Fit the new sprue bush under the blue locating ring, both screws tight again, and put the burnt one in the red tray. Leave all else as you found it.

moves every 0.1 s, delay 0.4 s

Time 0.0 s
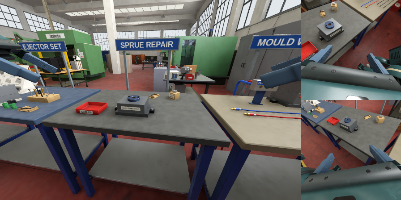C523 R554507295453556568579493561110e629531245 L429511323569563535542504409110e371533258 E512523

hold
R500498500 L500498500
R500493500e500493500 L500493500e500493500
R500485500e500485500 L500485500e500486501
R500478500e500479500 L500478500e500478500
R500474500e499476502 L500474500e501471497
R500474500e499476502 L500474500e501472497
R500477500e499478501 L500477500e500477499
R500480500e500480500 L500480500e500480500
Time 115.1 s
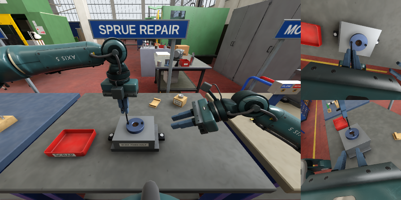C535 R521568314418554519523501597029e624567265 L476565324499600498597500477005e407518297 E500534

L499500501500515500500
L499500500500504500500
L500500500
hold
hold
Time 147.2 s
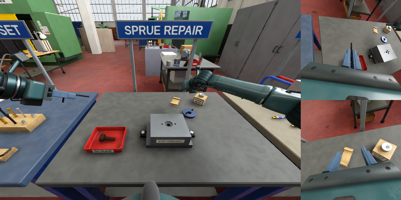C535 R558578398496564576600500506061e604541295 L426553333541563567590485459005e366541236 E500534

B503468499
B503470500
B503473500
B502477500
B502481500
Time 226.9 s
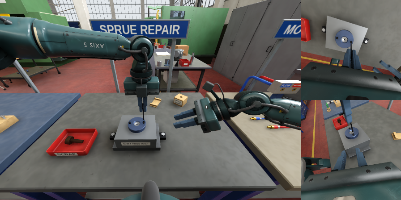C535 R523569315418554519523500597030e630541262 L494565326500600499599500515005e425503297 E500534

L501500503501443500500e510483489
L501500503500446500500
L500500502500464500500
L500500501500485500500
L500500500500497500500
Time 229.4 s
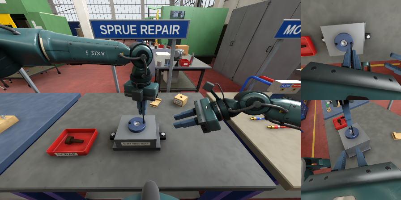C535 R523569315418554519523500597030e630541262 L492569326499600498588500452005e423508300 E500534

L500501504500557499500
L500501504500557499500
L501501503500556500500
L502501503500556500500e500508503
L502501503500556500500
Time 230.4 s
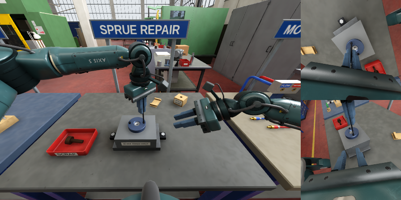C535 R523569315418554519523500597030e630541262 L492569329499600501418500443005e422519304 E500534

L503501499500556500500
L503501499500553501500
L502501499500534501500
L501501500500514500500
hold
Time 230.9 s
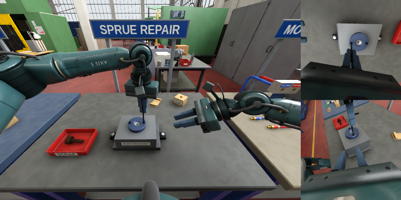C535 R523569315418554519523500597030e630541262 L494569329501600501408501540005e422523305 E500534

hold
L500496500500496500500
L499493500500490500500
L498493501500472500500
L497496501500454500500e499489497
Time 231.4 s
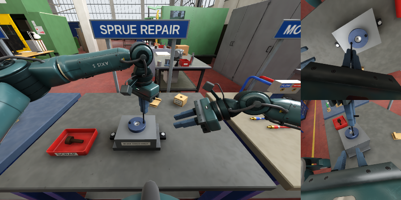C535 R523569315418554519523500597030e630541262 L495569329501600501425500566005e423525306 E500534

L497497501500445500500e498487496
L497498500500443500500
L497498500500443499500
L497498499500442499500
L497498498500442500500e499488495
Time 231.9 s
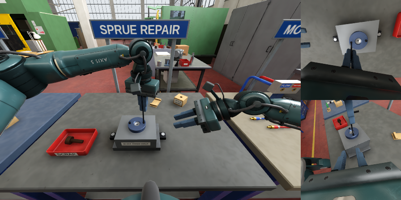C535 R523569315418554519523500597030e630541262 L494567329500600501401500514005e423521305 E500534

L497498497500442500500
L498498497500443500500
L499498497500443500500
L500499497500443500500e501487495
L501499497500442500500
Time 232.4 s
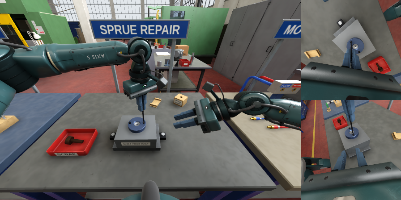C535 R523569315418554519523500597030e630541262 L492565328499600501438500422005e422515303 E500534

L501500496500442500500
L501500497500443499500
L502500498500443500500e502486493
L502500498500442500500
L503499498500442500500
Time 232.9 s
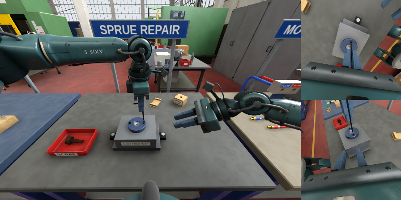C535 R523569315418554519523500597030e630541262 L492565327498600499525500403005e422511301 E500534

L503499499500443500500
L503500500500443500500
L504500500500442500500e508484492
L504500501500443500500e509483491
L503500502500443500500
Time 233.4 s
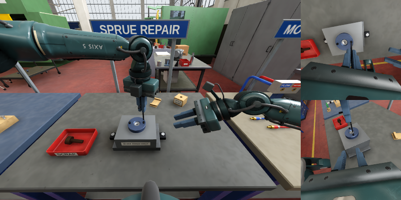C535 R523569315418554519523500597030e630541262 L493565326500600498596500472005e424504298 E500534

L502500502500442500500
L502500502500442500500
L502500503500442500500
L501500503500446500500
L500500502500465500500
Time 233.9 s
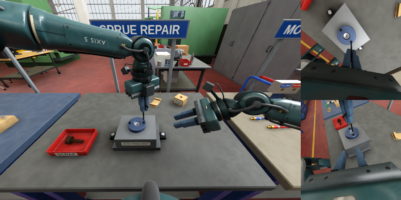C535 R523569315418554519523500597030e630541262 L494565326501600499566500575005e428495293 E500534

L500500501500485500500
L500500500500496500500
hold
hold
hold
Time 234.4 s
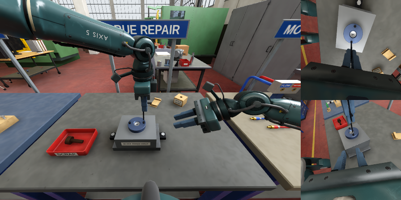C535 R523569315418554519523500597030e630541262 L495565328502600500499500600005e432490290 E500534

L500505500500501500500
L500509500500502500500
L500511501
L500508500500503500500
L500505499500513500500
L500503499500527500500
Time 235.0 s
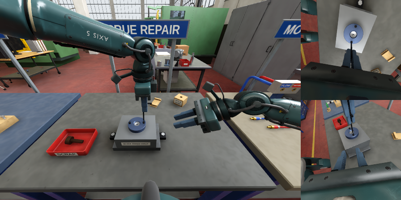C535 R523569315418554519523500597030e630541262 L495567327502600500498500600005e432491290 E500534

L499503498500541500500
L499501498500550500500e491511507
L498501498500555500500
L498501498500556500500
L497501499500556500500
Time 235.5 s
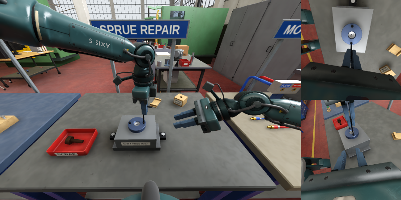C535 R523569315418554519523500597030e630541262 L495569327501600499525500597005e432493292 E500534

L497501500500555500500
L497500501500555500500
L497500501500556500500
L497500502500556500500e494512505
L497500502500555499500
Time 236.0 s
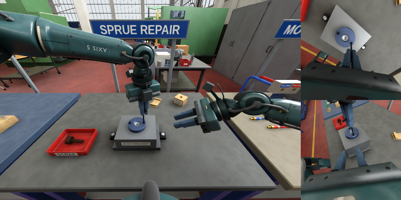C535 R523569315418554519523500597030e630541262 L494569326500600499594500533005e427500296 E500534

L498500503500555499500
L498500503501556500500
L499500503501556500500e497510504
L499500503500556500500
L500500504500556500500
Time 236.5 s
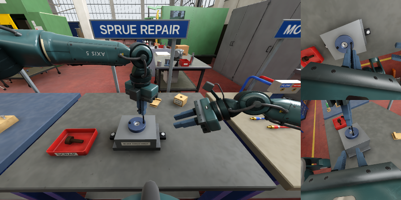C535 R523569315418554519523500597030e630541262 L492569326499600498572500431005e423508300 E500534

L500500504500556500500
L501501503500555500500e499508503
L501501503500555500500
L502501503500556500500
L502501502500556500500
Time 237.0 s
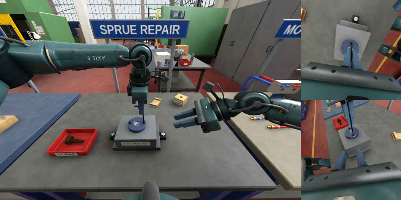C535 R523569315418554519523500597030e630541262 L492569328498600500480500402005e422514302 E500534

L503500502500556500500
L503500501500556500500
L503500501500556500500e501506502
L503500500500556500500
L503500500500555500500
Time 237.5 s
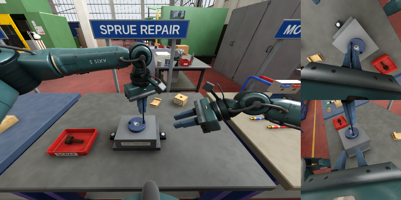C535 R523569315418554519523500597030e630541262 L493569329500600501407500464005e422520304 E500534

L503500499501552500500
L501500499501534500500
hold
L500500501500502500500
hold
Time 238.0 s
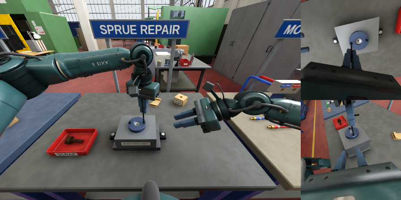C535 R523569315418554519523500597030e630541262 L494569329501600501418500558005e423523306 E500534

hold
L500496500501497500500
L499493500501490500500
L498493501500472500500
L497496501500454500500e500489497
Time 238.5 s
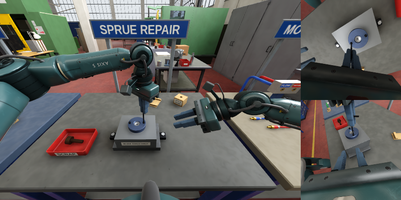C535 R523569315418554519523500597030e630541262 L494569329501600501426500567005e423524306 E500534

L497498501500445500500e498488496
L497498500500443499500
L496498500500443499500
L497498499500443499500e499489496
L498498498500443500500
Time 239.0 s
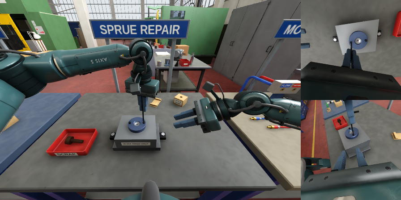C535 R523569315418554519523500597030e630541262 L493567329500600502401500515005e423520304 E500534

L498498497500442500500
L498498497500442500500
L498498497500442499500e500487494
L500499497500443499500
L500499497500443500500
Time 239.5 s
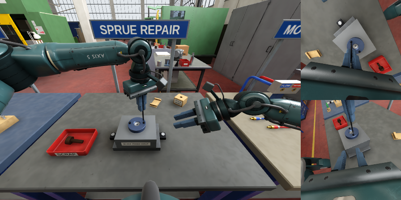C535 R523569315418554519523500597030e630541262 L492566328499600501436500423005e422515303 E500534

L501500497500443500500
L502500497500442500500e503486494
L502500497500443500500
L502499498500443500500
L503500498500442500500
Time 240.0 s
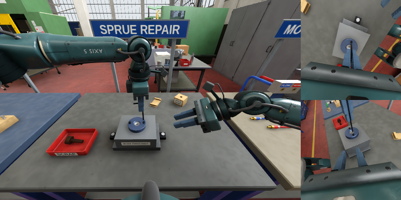C535 R523569315418554519523500597030e630541262 L492565327499600500534500406005e422509300 E500534

L504500499500442500500e506485493
L504500500500443500500e507484492
L503500500501442500500e507484491
L503500501500442500500
L503500501500443500500
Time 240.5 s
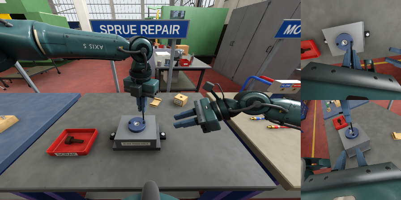C535 R523569315418554519523500597030e630541262 L493565326499600498598500481005e425502297 E500534

L503499502500443500500
L502500502500443500500
L502500503500443500500e512483488
L501500503500446500500
L501499502501464500500
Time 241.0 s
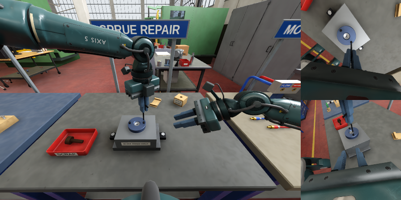C535 R523569315418554519523500597030e630541262 L494565326501600499574500567005e428496294 E500534

L500500501501484500500
hold
hold
hold
L500504500499502500500
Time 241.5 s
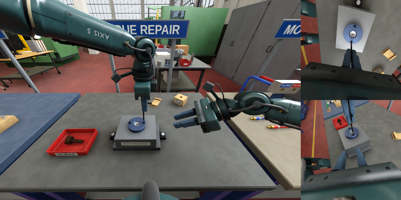C535 R523569315418554519523500597030e630541262 L495565328501600500499500600005e434488288 E500534

L499509500
L499511500500502500500
L500509500500503500500
L500505499500514500500
L500503499500527500500
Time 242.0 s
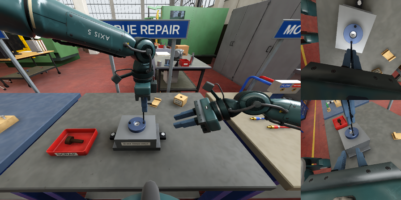C535 R523569315418554519523500597030e630541262 L495567328501600499500501600005e434489289 E500534

L499503498500541500500
L499501498500550500500
L498501498500554500500
L497501498500555500500
L497501499500555500500
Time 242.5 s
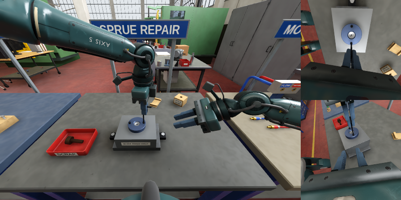C535 R523569315418554519523500597030e630541262 L495569327501600499535500594005e432493292 E500534

L497501500500555500500
L497501500500555500500e492513506
L497501501500556500500
L497500502500556500500
L497500502500555500500
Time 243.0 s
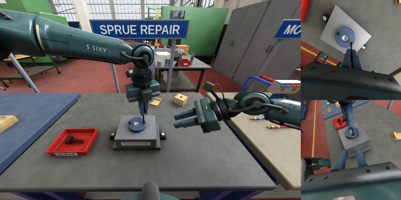C535 R523569315418554519523500597030e630541262 L494569326500600498597500523005e426501296 E500534

L497500502501555499500e494511505
L498501503501555499500
L499500503500555500500
L499500504500555500500
L500500503500556500500
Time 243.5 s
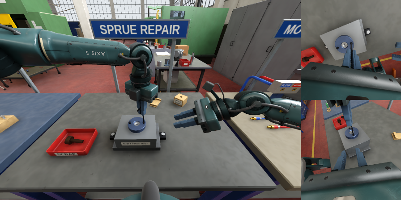C535 R523569315418554519523500597030e630541262 L492569326499600499572500430005e423507299 E500534

L500500503500556500500e498509503
L501500503500555500500
L501500503500555500500
L502500503500555500500
L502500502500555500500
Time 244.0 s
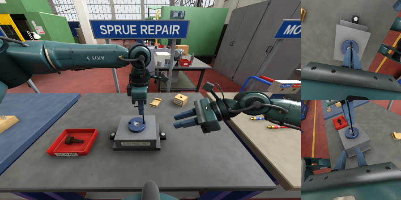C535 R523569315418554519523500597030e630541262 L492570328499600500490500401005e422513302 E500534

L502500502500555500500e500507502
L502500501500555500500
L503501501500555500500
L503501500501555500500
L503501499501556500500
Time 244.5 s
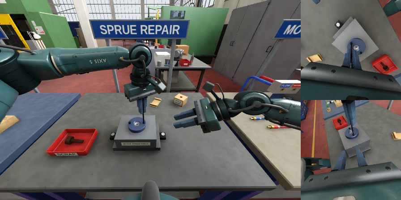C535 R523569315418554519523500597030e630541262 L493569329500600501407500463005e422519304 E500534

L502501499500552500500e501505502
L501501500500533500500
L500500500500513500500
hold
hold
